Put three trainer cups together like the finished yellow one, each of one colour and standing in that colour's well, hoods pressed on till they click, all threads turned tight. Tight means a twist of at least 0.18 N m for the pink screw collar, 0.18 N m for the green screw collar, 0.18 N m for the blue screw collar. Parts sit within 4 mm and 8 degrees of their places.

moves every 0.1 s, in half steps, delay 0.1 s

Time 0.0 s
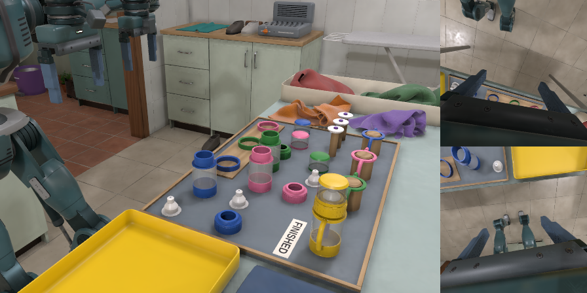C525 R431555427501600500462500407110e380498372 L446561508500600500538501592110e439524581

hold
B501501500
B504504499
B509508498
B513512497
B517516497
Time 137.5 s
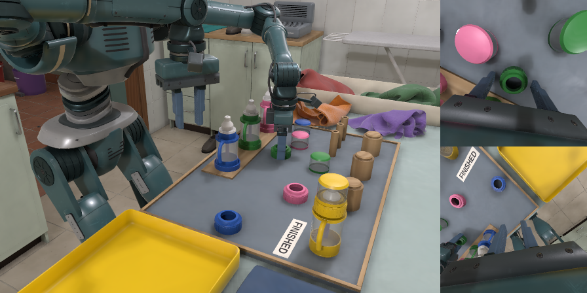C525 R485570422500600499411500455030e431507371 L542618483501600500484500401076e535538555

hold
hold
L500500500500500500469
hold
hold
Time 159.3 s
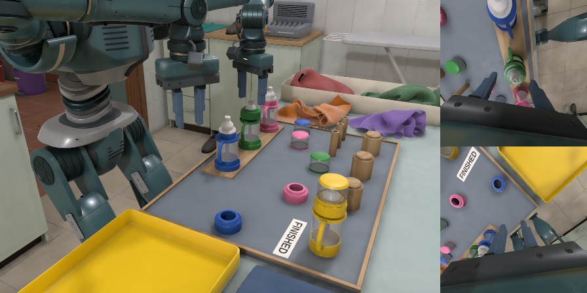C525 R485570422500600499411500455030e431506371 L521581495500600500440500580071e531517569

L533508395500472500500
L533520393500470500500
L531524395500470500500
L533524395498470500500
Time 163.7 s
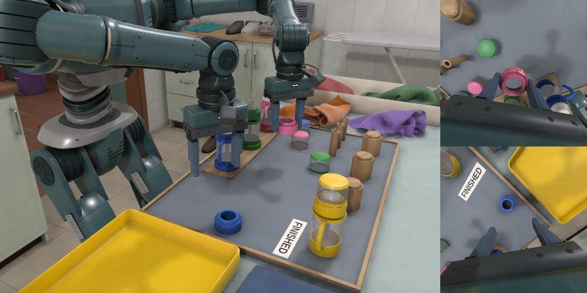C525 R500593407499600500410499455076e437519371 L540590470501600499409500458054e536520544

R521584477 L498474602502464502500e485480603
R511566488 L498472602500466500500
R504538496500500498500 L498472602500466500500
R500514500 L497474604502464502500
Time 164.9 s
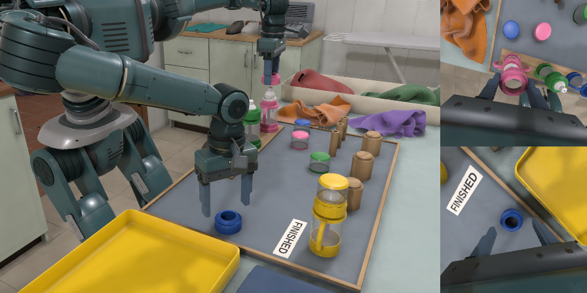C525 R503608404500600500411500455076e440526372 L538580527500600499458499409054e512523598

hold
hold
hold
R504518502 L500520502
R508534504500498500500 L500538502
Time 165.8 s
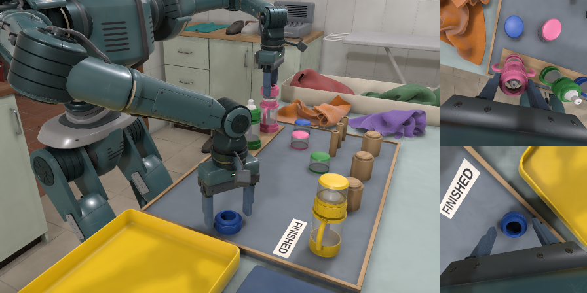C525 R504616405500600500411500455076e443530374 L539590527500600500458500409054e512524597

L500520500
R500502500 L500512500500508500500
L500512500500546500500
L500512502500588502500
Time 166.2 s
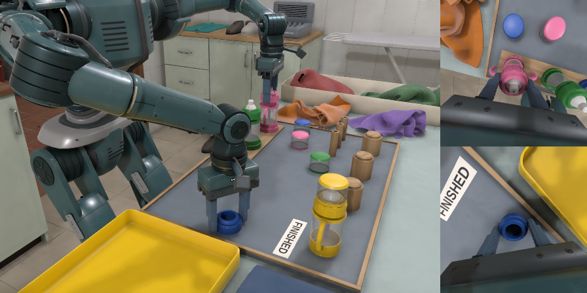C525 R504617405500600500411500455054e443531374 L539593527501600500452500412054e513524597

L500512502500608502500
R502498500 L500512502502612500500
R502484500 L500512502502612500500
R502464500 L500512502502612500500e500494496
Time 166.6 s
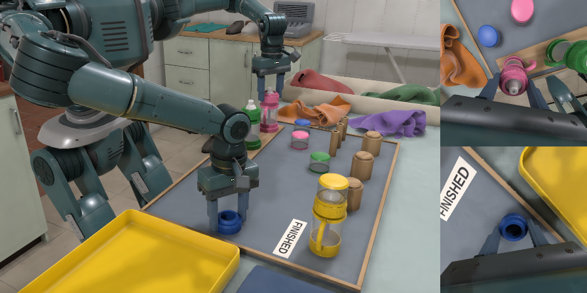C525 R504617405500600500411500455054e443530374 L539593527501600500404500472054e513525597

R502440502 L500512502502610500500
R502420506 L500512502502612500500
R503410522 L500512502502612500500
R502412540 L500512502500612500500
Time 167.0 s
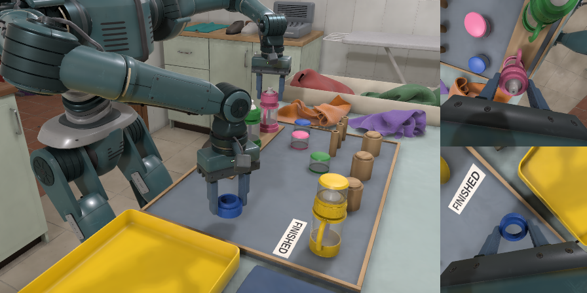C525 R504605405500600500411500455054e441525373 L538593527500600500410500543054e513524597

R503424560 L502512502500612500500
R503438576e531462523 L502512502500612500500
R504454588 L500512502502614500500
R504466594 L500512502500612500500e500496496
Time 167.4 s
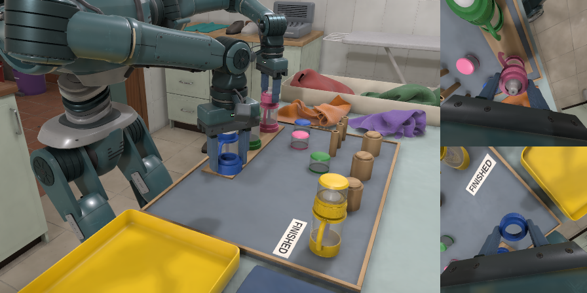C525 R504587420500600500411500455054e447515377 L539593527500600500481500598054e513525597

R504470596 L500512502500612500500
R504472596 L500512502502612500500
R506474598 L500512502502614500500
R506476596 L500512502502604500514
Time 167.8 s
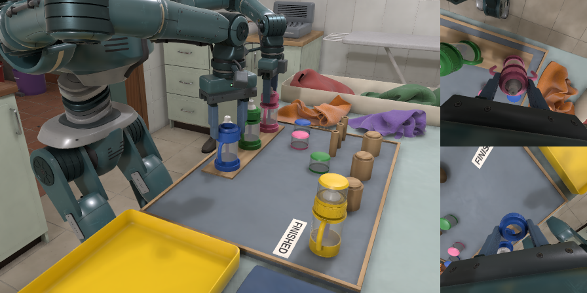C525 R504580441500600500411500455054e457511387 L538593527501600500561500579054e513524597

R504476596 L500512502502564500500
R502482592e543480562 L502506500500522500500
R503500574e536492552 L500494500500494500500
R502518550 L500490500500474500500
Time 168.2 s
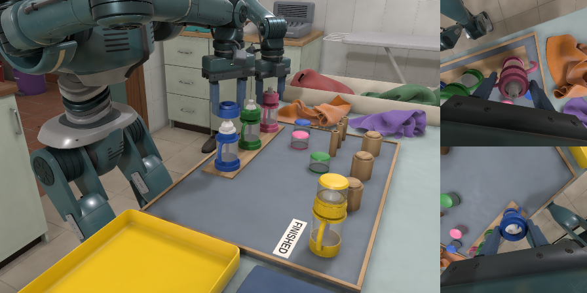C525 R504576460500600500411500455054e465508397 L539595527500600500587500550068e513525597

R501520524 L500494498500438500500
R500512506 L500498500500406500500e498492500
L500500500500392500500
L500500500500390498500
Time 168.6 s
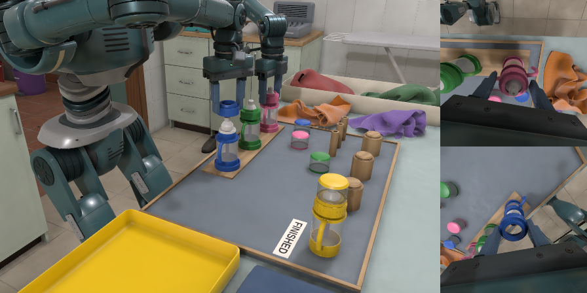C525 R505579466500600500411500455054e469510402 L539594527500600500557500582068e513524597

L500500500500388500500
L500500500498388500500
L500500500498390500500
L500502500500390500500
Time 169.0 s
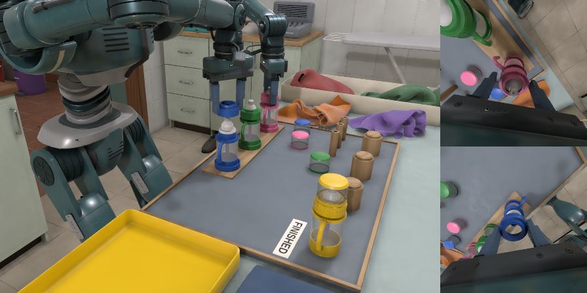C525 R505579466500600500411500455054e469510402 L539594527500600500468500595068e513525597

L500500500500390500500e500494496
L500500500500390500500
L500500500500388500500
L500502500500390500500
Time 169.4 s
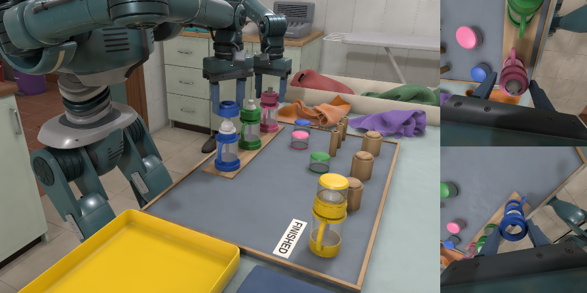C525 R505579466500600500411500455054e469510402 L539594527500600500408500539068e513524597

L500500500500390498500
L500500500500390500500
L500500500498390500500e498498500
L500500500498388500500
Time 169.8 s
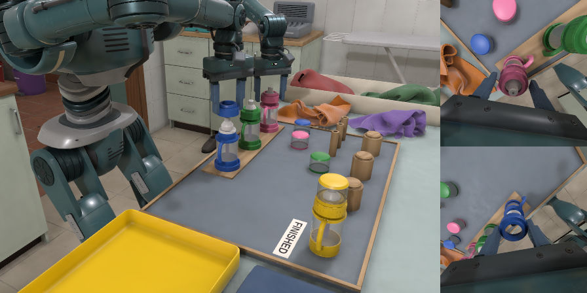C525 R505579466500600500411500455054e469510402 L539594527500600500409500459068e513525597

L500500500500388500500
L500500500500390500500
L500500500500390500500
L500500500500390500500e500492496
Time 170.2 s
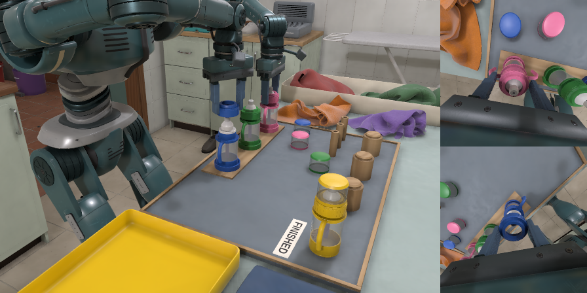C525 R505579466500600500411500455054e469510402 L539594527500600500470500405068e513525597

L500500500500390500500
L500500500500390500500
L500500502500390500500
L500500500500390500500
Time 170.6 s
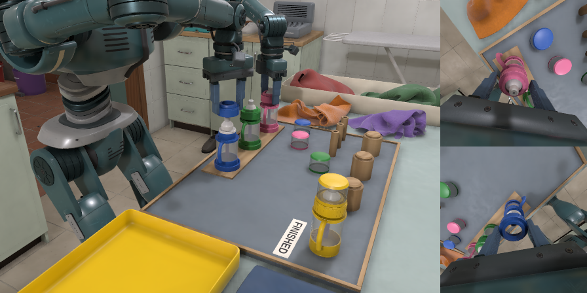C525 R505579466500600500411500455054e469510402 L539594527500600500551500414068e513525597

L500500500500388500500
L500500500500398500500
L500500500500436500500
hold
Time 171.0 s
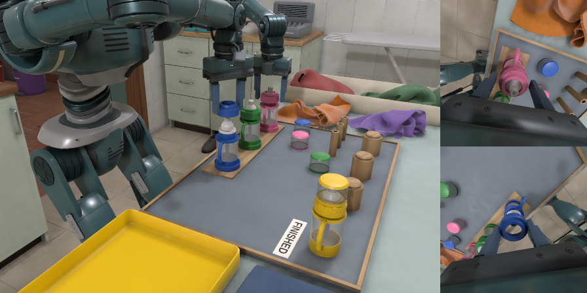C525 R505579466500600500411500455054e469510402 L538594527500600500596500473068e513525597

hold
L500500500500500500476
hold
hold
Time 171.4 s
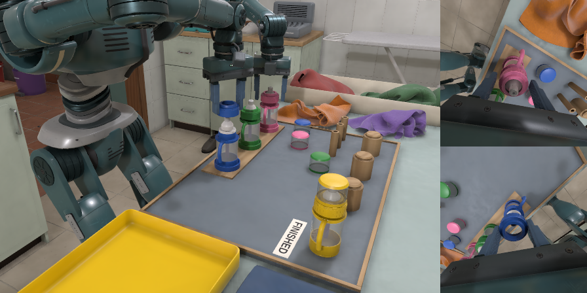C525 R505579466500600500411500455054e469510402 L539594527500600500597500478061e513525597

hold
hold
hold
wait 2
R498518502 L500504500500512500500
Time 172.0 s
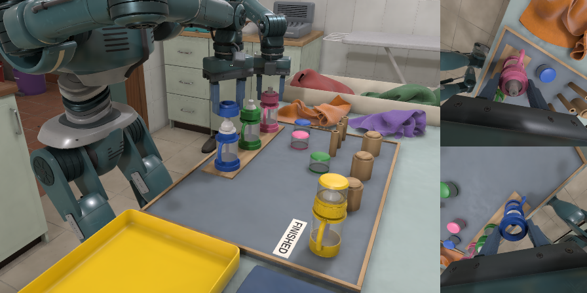C525 R505579466500600500411500455054e469510402 L539594527500600500597500478054e513525597

R498536504 L500508500500528500500
R498544504 L500508500500562500500e500494496
R500542502 L500508500500594500500
R502536500 L500510500500608500500
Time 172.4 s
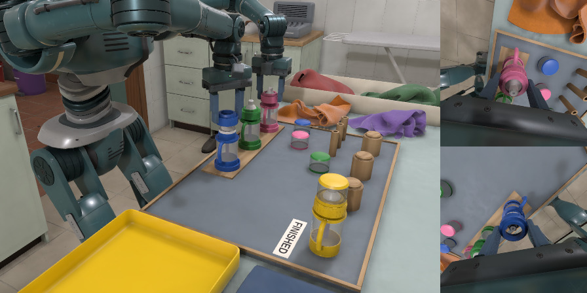C525 R504588467500600500411500454054e470514403 L539594527500600500579500438054e513524597

R502530500 L500510500500612500500
R500522500 L500508500500612500500
R500514500500508500500 L500510502500612500500
R500508500500548500500 L500510502500612500500
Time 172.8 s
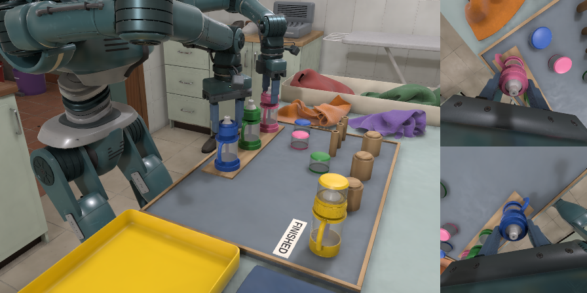C525 R504592467500600500410500457054e471516403 L539594527501600499508499400054e513525597

R500508500500588500500 L500510500502612500500e500494496
R500508500500606500500 L500510500502612500500
R500508500500610500500e502492506 L500508502502612500500
R500508500500612500500e502486508 L500510502502612500500
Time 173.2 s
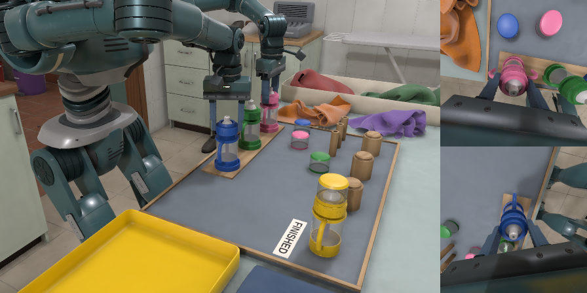C525 R504592467501600500404500528054e471515403 L539594527500600500431500427054e513524597

R500508500500614500500 L500510502502612500500
R500508500500612502500 L500510502502612500500
R500508500500610502500 L500510502502612500500
R498508500500612500500 L502510502500612500500
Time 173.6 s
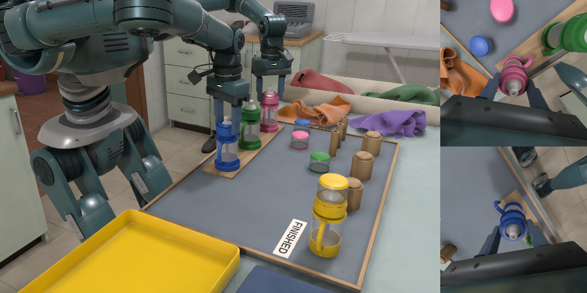C525 R504592467500600500447500585054e471513404 L538594527500600500400500492054e513525597

R498508500500612500500 L502510502500612500500e498494500
R498508500500612502500 L502510502502612500500
R500508500500612502500 L502510502502612498500
R500508500500612502500e501482512 L500510502500612498500
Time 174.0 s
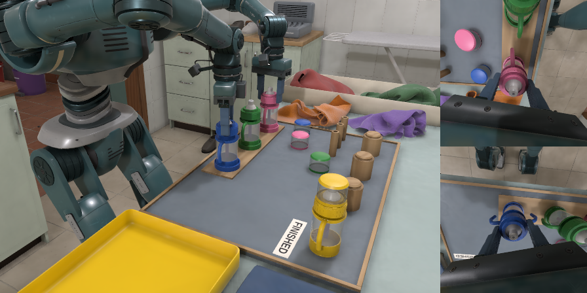C525 R504592467501600500537500593054e471510405 L538594527500600500435500576054e513524597

R498508500500612502500 L500508502500614500500
R498508500500612502500 L502508500500612500500
R498508502500612502500 L502510500500612500500
R500508502500612502500 L500510500500612500500
